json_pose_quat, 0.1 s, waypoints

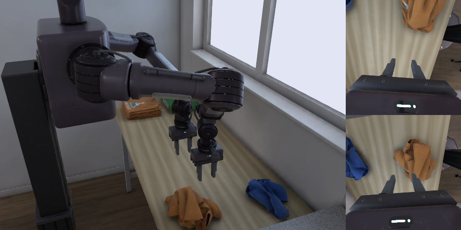R 441 -116 174, 3 0 -100, -100 6 -3, 44. L 432 82 168, 3 -1 -100, -100 6 -3, 44. Base. Camera -2 -911 892, 32 83 -45, 93 -37 -1
{"right": {"position": [0.441, -0.116, 0.174], "rotation": [0.011, -0.684, 0.729, -0.011], "gripper": 0.044}, "left": {"position": [0.432, 0.082, 0.168], "rotation": [0.010, -0.684, 0.729, -0.014], "gripper": 0.044}, "base": [0.000, 0.000, 0.000]}

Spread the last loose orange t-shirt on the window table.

{"right": {"position": [0.419, -0.151, 0.167], "rotation": [0.010, -0.686, 0.728, -0.009]}, "left": {"position": [0.401, 0.057, 0.152], "rotation": [0.007, -0.686, 0.727, -0.011]}}
